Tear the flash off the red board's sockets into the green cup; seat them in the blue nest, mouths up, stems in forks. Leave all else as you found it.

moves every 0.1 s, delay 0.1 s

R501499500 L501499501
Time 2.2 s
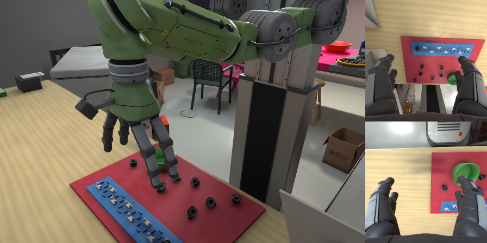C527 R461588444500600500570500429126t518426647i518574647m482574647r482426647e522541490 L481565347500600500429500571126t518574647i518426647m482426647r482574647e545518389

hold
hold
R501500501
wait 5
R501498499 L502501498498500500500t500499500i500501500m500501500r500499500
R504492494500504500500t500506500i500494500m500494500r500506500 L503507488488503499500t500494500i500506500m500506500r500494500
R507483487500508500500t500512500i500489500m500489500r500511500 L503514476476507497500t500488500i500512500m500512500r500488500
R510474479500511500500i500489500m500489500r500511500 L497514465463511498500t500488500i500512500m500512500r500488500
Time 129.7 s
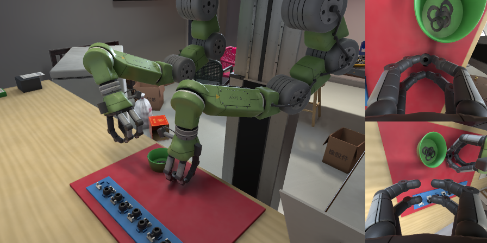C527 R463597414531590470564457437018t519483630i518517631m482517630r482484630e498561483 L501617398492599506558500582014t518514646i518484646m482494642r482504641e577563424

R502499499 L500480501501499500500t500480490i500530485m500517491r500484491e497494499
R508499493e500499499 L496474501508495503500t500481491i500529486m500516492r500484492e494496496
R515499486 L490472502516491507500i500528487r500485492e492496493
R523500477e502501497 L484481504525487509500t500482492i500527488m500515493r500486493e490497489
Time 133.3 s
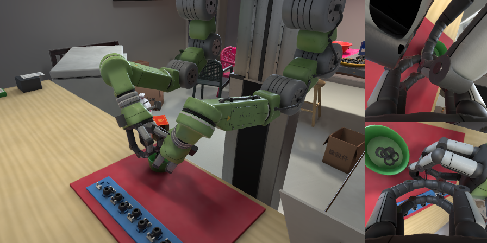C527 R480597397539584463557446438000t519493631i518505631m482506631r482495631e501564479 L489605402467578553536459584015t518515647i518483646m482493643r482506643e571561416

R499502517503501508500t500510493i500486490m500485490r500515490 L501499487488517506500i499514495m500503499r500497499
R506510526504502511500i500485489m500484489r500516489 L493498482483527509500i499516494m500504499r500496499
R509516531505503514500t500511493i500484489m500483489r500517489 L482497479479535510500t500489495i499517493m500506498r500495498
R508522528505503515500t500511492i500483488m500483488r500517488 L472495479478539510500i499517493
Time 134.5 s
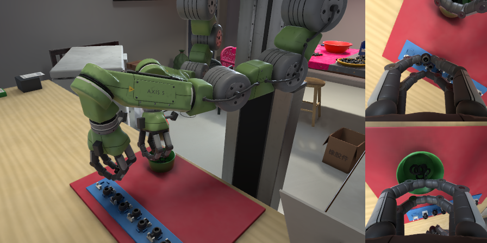C527 R481611412503596473567478429000t519493631i518505631m482505630r482495630e514571495 L455601383502599515590505456016t518515647i518483646m482493643r482506643e525549402

Rt500516488i500477481m500477482 L481498499493531498500t500490496i498515494m500503499r500497499
Ri500476481m500476482r500523482 L490499500496518499500t500489496i498516494m500505498r500495498
Rt500516487i500476480m500476481r500524481 Lt500488495i498518493m500506497r500494497
Rt500517486i500475479m500475480 L502500500499501501500i498517493
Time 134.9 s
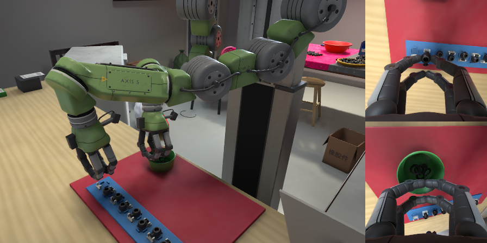C527 R481611412503596473567478429000t519493631i518505631m482505630r482495630e514571495 L449600382508599508573500432015t518515647i518483646m482493643r482506643e517545403

Rm500475479r500525479 L502499500i498517493
Rt499518486i500474478m500474479r500526479 Li498517493m500505498r500495498
Rt499515489i500478483m500478484r500522484 Li498518493m500506498r500494498
Rt500506496i500490494m500490495r500509495 Li498518493
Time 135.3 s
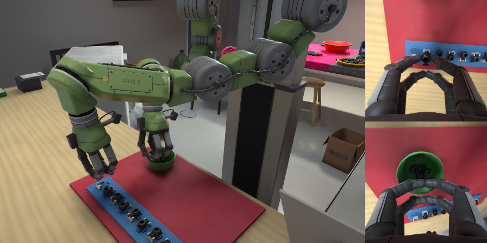C527 R481611412503596473567478429000t518494631i518505631m482505630r482495630e514571495 L450600382507599507573500432015t518515647i518483646m482493643r482506643e518545403

R501500501500501500500t501499500i500499500m500499500r500501500 Li498518492
Rt501498500i500501500m500501500r500499500 Li498517493m500505497r500495497
Rt500494500i500507500m500506500r500494500 Lt500489496i498516494m500505498r500495498
R501499500i500508499m500506499r500493499 Li498516494m500504498r500496498
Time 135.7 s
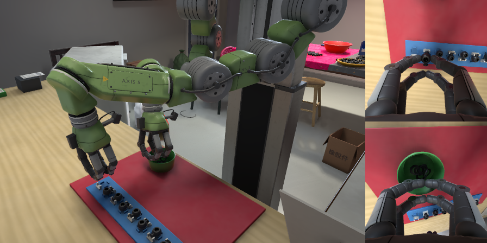C527 R481611412503596473566478428000t519491631i518506631m482508631r482493631e514571495 L450600382507599507573500432015t518515647i518483646m482493643r482505643e518545403

Li498516494
R501495500 Li498515494
R500490501m500502500 Lt500490496i498515494
R498483502 Li498515494m500503498r500497498
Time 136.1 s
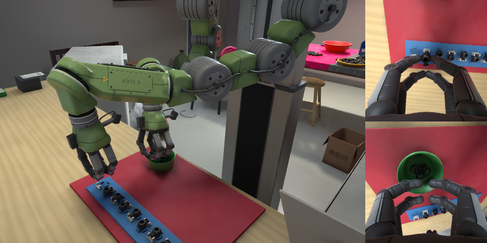C527 R481609412503596473566478428010t519487631i518513630m482512631r482487630e514570495 L450600382507599507573500432015t518515647i518483646m482493643r482506643e518545403

R494477503500499500500 L501499501i498514494
R484474508499498498500 L497501505i498514495
R473475513499498495500 L492505510499501501500t500489495i498516493m500505498r500495498
R463482518499497492500 L487510515499502502500t500488495i498518493m500507498r500494498
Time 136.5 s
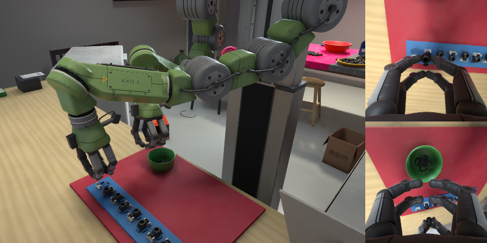C527 R474600415507596472567475430010t519487631i518513630m482513631r482487630e511566492 L448601384507600507573500432015t518515647i518483646m482493643r482506642e517545404

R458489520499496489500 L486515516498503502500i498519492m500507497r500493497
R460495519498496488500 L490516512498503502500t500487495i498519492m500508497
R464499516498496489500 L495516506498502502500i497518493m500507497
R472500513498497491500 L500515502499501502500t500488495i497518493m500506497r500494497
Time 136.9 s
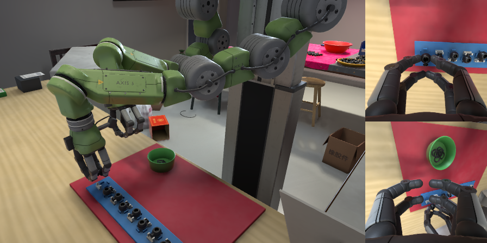C527 R458597423525592470565461435010t519487631i518513630m482513631r482487630e501560487 L443608389505600504570499429015t518515647i518483646m482494643r482506643e515546407

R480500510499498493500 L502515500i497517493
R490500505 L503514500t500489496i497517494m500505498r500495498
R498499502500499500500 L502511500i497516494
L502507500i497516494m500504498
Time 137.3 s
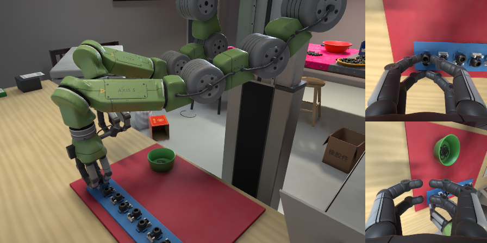C527 R452597425532590470564456437010t519487631i518513630m482513631r482487630e496558485 L443615389504600504570500429015t518514647i518484646m482493643r482506643e515548407

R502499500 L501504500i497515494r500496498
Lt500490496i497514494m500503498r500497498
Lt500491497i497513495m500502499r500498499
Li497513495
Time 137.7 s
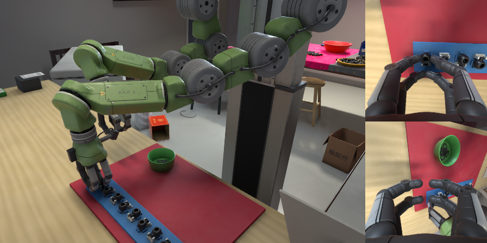C527 R452597425531590470564456437010t519487631i518513630m482513631r482487630e496558485 L443616389504600504570500429015t518515647i518484646m482493643r482506643e515548407

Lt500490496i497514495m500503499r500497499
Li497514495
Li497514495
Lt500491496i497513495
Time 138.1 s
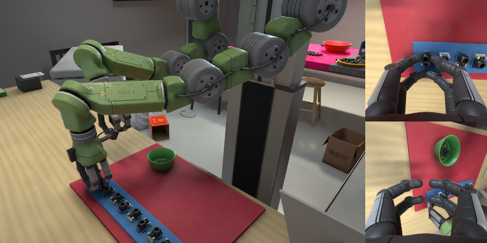C527 R452597425531590470564456437010t519487631i518513630m482513631r482487630e496558485 L443616389504600504570500429015t518515647i518484646m482493643r482506643e515548407

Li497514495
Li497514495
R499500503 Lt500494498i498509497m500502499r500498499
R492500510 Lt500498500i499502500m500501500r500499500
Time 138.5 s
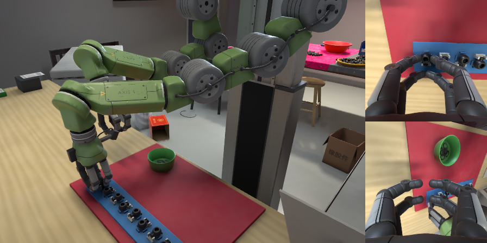C527 R452597426531590470564456437010t519487631i518513630m482513631r482487630e496558485 L443616389504600504570500429015t518515646i518484646m482493643r482506643e515548407

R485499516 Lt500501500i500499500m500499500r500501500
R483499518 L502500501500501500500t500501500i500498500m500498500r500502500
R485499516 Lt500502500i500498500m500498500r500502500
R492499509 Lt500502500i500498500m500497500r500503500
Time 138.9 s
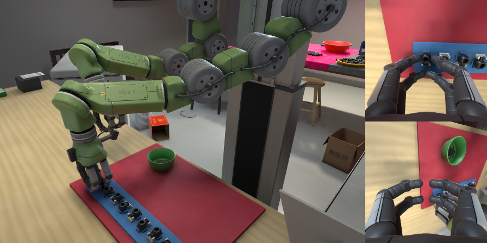C527 R445597433532590470564456437010t519487631i518513630m482513631r482487630e493556486 L443616389504600504569500428019t518517647i518482647m482491643r482508643e515548407

R499499503 Lt500507500i500494500m500491502r500510502
L502498500t500507499i500495500m500489502r500512502
L502496499500499501500t500505500i500497500m500490503r500511503
L502493499t500503500m500493502r500508502
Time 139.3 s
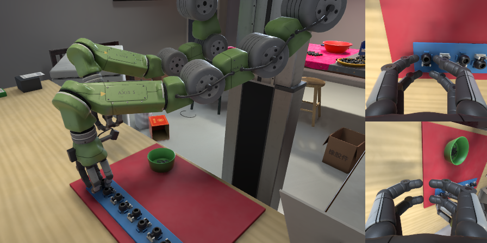C527 R444597433532590470564456437010t519487631i518513630m482513631r482487630e493555486 L443615389504600504570500428029t518522646i518477647m482482645r482518645e515548407

L502489500
L503480501
L507473503
L516467506t500499500m500499500
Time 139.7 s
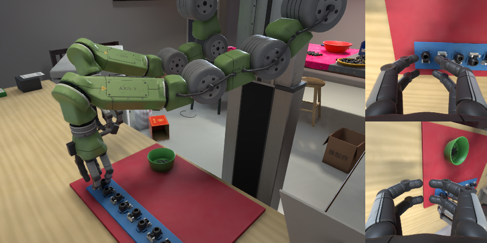C527 R444597433532590470564456437010t519487631i518513630m482513631r482487630e493555486 L444608389503600504570500429031t518524646i518477647m482478646r482522646e516548408

L528469511
L538477515
L543486517
L542493517
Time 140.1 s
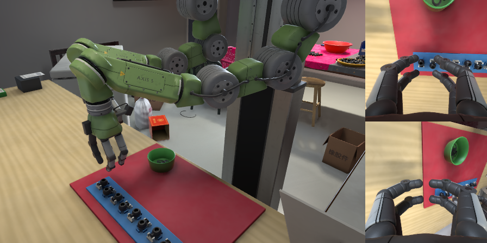C527 R444597433532590470564456437010t519487631i518513630m482513631r482487630e493555486 L457598395502600503570501429030t518523646i518477647m482477646r482522646e529554412

L537497515
L529500511
L520500508
L510500504
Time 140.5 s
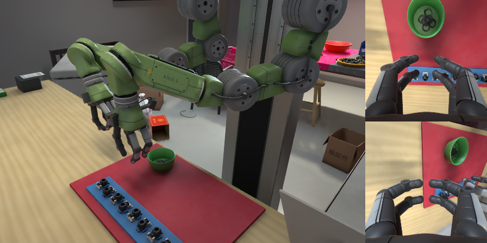C527 R444597433532590470564456437010t519487631i518513630m482513631r482487630e493555486 L470597400503600504570501429030t518523646i518477647m482477646r482522646e540557416

hold
hold
hold
hold
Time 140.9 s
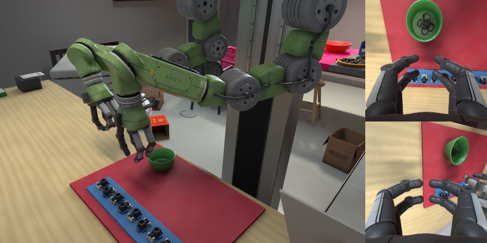C527 R444597433532590470564456437010t519487631i518513630m482513631r482487630e493555486 L470598400504600504570500429030t518523646i518477647m482477646r482522646e540556416

hold
hold
hold
hold
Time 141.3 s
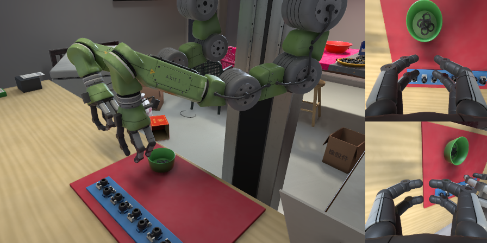C527 R444597433531590470564456437010t519487631i518513630m482513631r482487630e493555486 L470597400504600504570500429030t518523646i518477647m482477646r482522646e540556416

hold
hold
hold
hold
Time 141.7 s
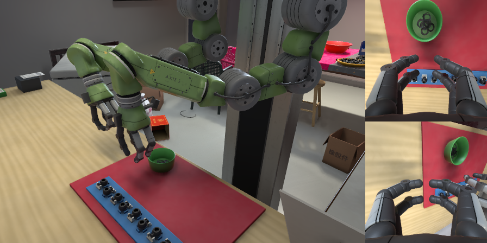C527 R444597433531590470564456437010t519487631i518513630m482513631r482487630e493555486 L470597400504600504570500429030t518523646i518477647m482477646r482522646e540556416

done
